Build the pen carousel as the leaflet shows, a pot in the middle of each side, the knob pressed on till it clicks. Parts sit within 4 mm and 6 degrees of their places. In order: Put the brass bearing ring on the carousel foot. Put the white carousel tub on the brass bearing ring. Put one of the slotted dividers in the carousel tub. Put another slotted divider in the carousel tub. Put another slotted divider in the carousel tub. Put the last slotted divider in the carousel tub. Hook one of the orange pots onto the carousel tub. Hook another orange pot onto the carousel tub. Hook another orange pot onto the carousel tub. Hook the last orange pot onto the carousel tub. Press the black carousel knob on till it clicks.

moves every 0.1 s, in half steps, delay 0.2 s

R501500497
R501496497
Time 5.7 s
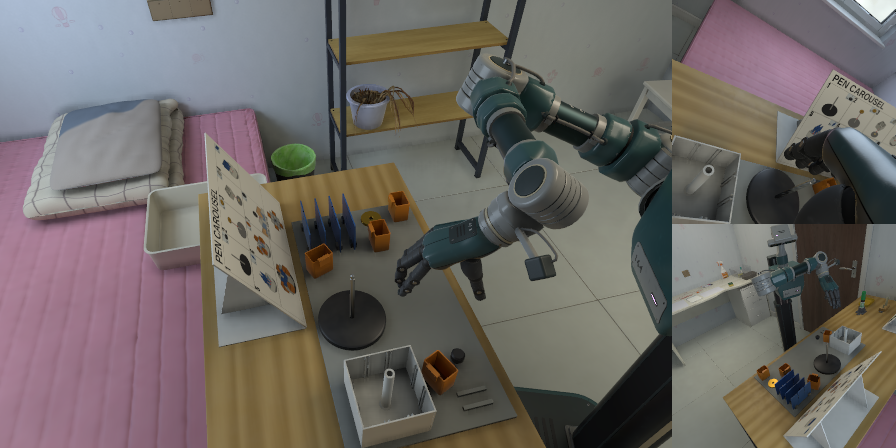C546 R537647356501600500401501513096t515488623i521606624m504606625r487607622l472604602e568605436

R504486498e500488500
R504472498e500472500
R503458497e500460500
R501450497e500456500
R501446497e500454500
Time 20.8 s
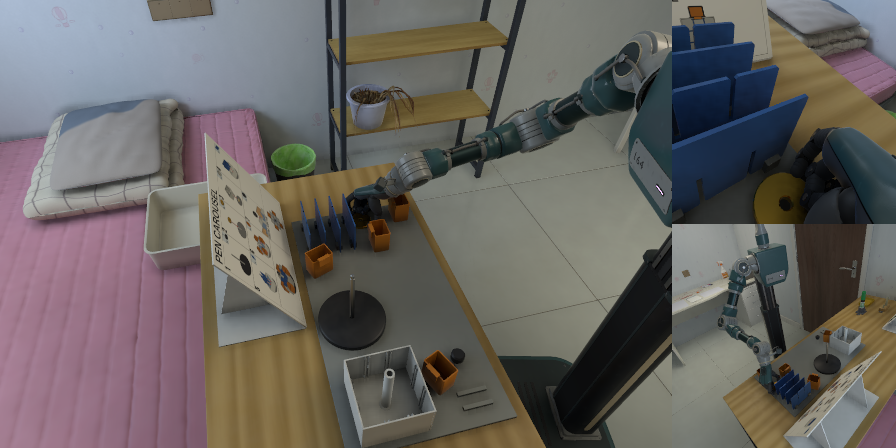C546 R513723468482594472427506569031t517515608i516579607m506544571r490540563l479540557e619664490

Rm500500497r500500497l500500498
R504512498
R503508497m500500497r500501497l500501498
R503502497
R503496497m500500497r500501498l500501498
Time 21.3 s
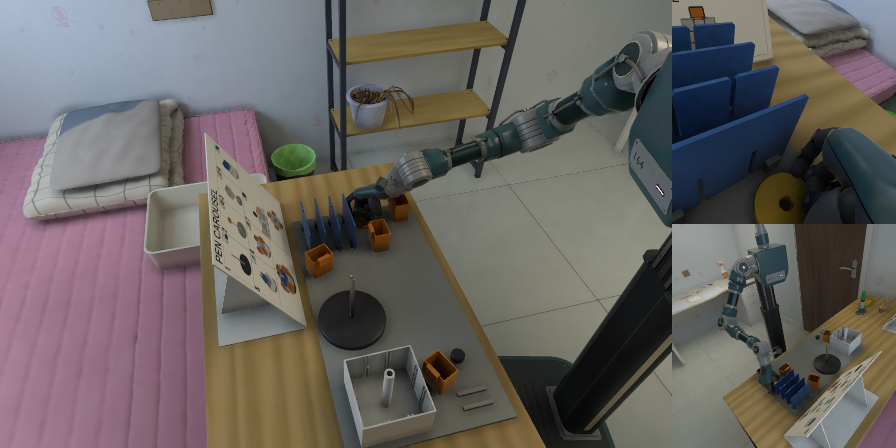C546 R513722468482594472427506568031t517515608i516579608m506544567r490540559l479540554e619664490

R503492497
R503488497
R503484497m500501499r500501499l500501499
R501482497
R502478499
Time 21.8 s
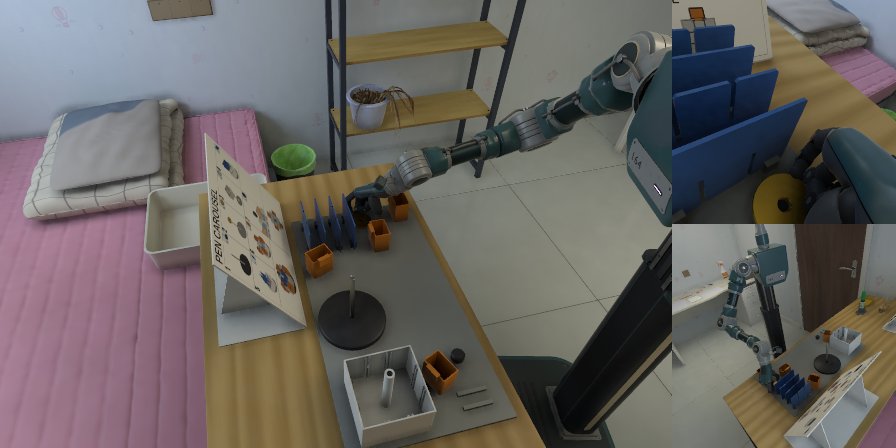C546 R513721468483594472428507569031t516515609i516579608m506544563r490541557l478541552e619663491

R502462499i503480493r499501499
R501442497
R501416497e489476526
R501396493e485470530
R498388481500496500500
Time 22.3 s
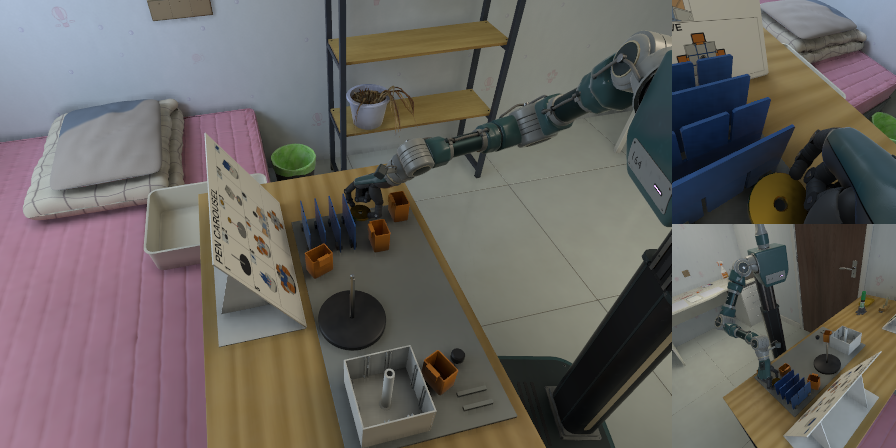C546 R513711468482594472428507569031t516516609i516578608m506545563r490542556l478542551e619662493

R496394460500492500500
R493414431499488498500
R491438408498486496500
R490462394498482496500
R489476387499480498500
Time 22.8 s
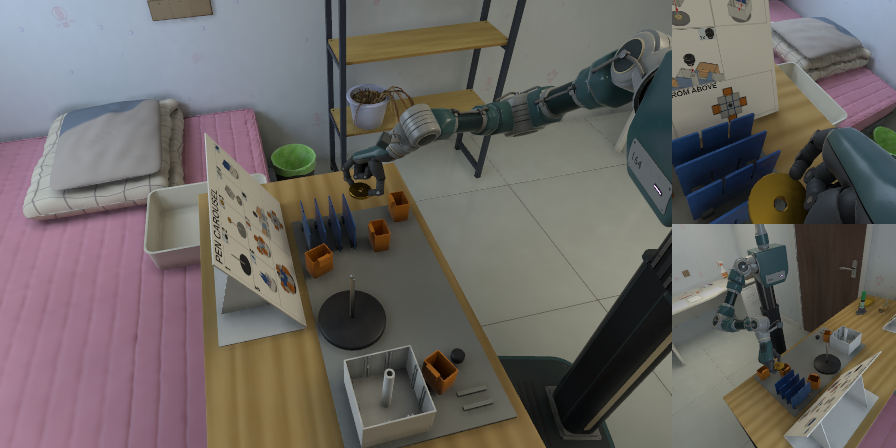C546 R512686457485594470424508564031t516516609i516578608m506545563r489542556l478542551e612656496

R490484385499480498500e447508451
R490486385497480499500
R488486385497480497500
R488484385498480496500
R488484385498480496500
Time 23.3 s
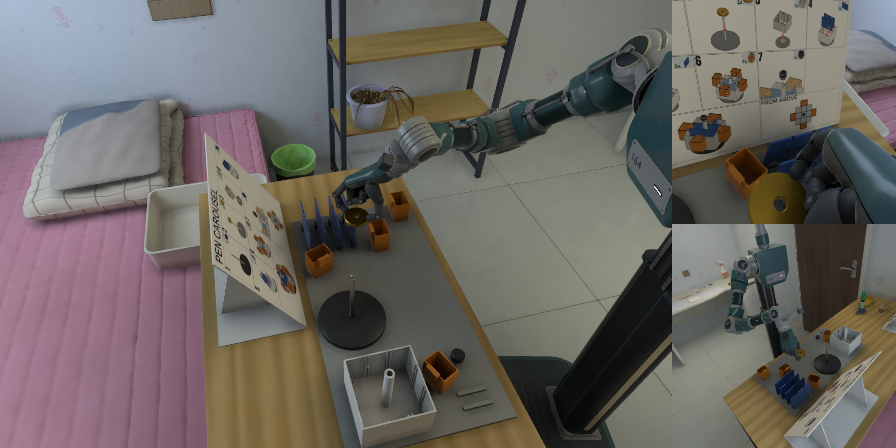C546 R508680427492594467414510550031t516516609i516578608m506545563r490542556l478542551e597659483

R490486385499480498500
R491486387499482498500
R490490394499484498500e457488436
R493508427497488499500
R499526466
